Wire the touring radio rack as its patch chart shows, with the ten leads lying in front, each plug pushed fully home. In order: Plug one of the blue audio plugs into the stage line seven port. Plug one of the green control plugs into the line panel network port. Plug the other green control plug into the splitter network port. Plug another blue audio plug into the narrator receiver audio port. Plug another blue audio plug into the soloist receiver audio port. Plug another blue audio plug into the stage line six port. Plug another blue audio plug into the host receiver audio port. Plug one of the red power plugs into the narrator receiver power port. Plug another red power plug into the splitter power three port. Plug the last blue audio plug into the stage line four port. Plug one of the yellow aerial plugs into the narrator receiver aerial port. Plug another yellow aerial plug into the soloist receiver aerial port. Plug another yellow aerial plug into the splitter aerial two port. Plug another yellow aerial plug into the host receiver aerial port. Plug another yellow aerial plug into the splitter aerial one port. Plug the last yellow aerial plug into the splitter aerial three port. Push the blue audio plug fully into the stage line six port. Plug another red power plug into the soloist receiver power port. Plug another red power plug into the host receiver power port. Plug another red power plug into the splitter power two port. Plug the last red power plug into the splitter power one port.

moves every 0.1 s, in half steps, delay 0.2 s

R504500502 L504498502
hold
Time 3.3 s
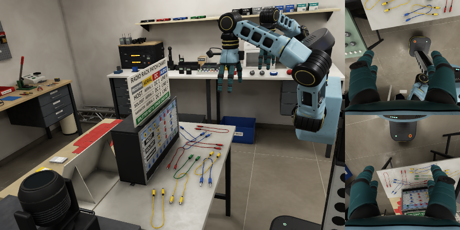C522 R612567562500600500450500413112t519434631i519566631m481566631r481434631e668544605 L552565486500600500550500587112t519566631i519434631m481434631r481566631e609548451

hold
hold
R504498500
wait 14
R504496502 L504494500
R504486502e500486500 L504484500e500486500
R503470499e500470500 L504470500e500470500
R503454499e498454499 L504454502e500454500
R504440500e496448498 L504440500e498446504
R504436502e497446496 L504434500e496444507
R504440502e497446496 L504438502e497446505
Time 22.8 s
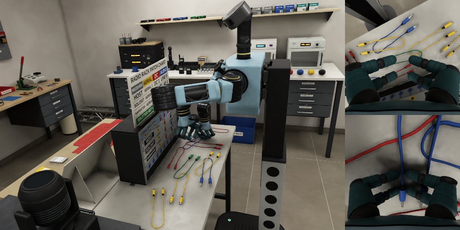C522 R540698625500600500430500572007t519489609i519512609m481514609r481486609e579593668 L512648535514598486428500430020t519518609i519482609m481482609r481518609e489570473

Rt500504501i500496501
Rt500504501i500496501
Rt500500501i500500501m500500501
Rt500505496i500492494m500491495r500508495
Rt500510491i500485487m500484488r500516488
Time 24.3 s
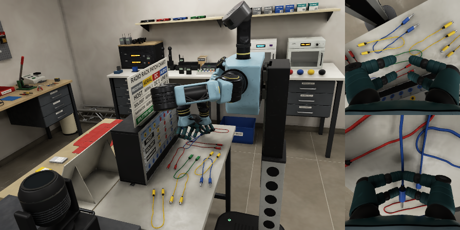C522 R540684625499600500430499571000t519495607i519506607m481512607r481488607e585587671 L512648536514598486429500430020t519518609i519482609m481482609r481518609e489570473

R480336496501448498500
R473336495501438498500
R468336496501434498500e502440501 Le500500500
R462336495501434498500
R461338497501434498500
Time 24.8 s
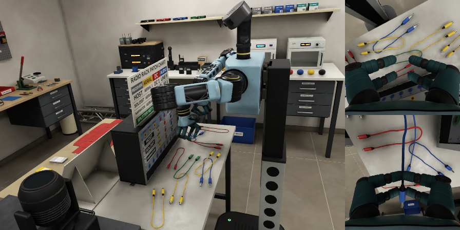C522 R535649624499600500410499543000t519495607i519506607m481512607r481488607e590574673 L512648536514598486429500430020t519518609i519482609m481482609r481518609e489570473

R461340497501436498500
R468356496499440497500
R476378498499450497500
R483404498501460498500e481464492
R489426499501470498500e486468492
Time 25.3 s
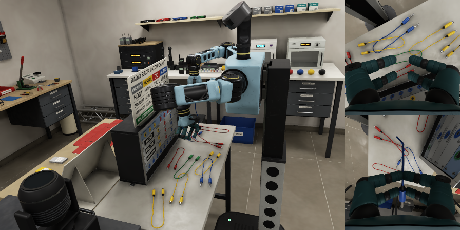C522 R527617624499600500400499500000t519495607i519506607m481512607r481488607e587563672 L512648536514598486428500430020t519518609i519482609m481482609r481518609e489570473

R494440499500476500500
R496446500500480500500
R496448500500480500500
R496450498500480500500
R498450499500480500500
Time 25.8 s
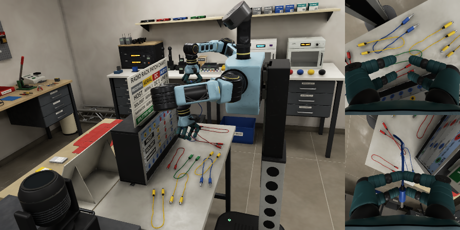C522 R525604624499600500402499481000t519495607i519506607m481512607r481488607e585558671 L512648536514598486428500430020t519518609i519482609m481482609r481518609e489570473

R500450500500482500500
R500450500500482500500
R500450500500482500500
R503450499500482500500
R504450500501486498500
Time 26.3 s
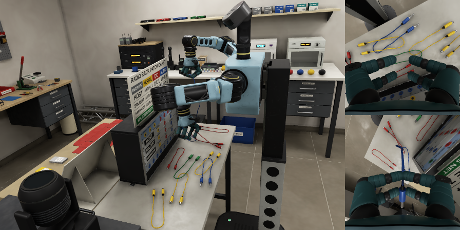C522 R524593625499600499405499467000t519495607i519506607m481512607r481488607e584555670 L512648536514598486428500430020t519518609i519482609m481482609r481518609e489570473

R508452507501490498500
R512452516
R523464533e528494504
R534478555
R543502567500498500500
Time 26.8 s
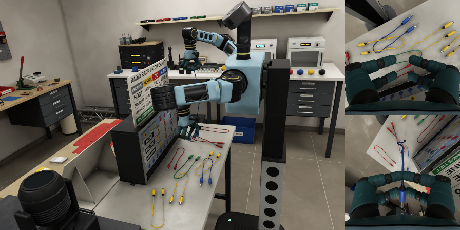C522 R526583627500600500408500461000t519495607i519506607m481512607r481488607e585553669 L512649536514598486428500430020t519518609i519482609m481482609r481518609e489570473

R542524569502494501500
R538540559502492501500
R530546546502492501500
R525548534501492498500
R519548524501492498500
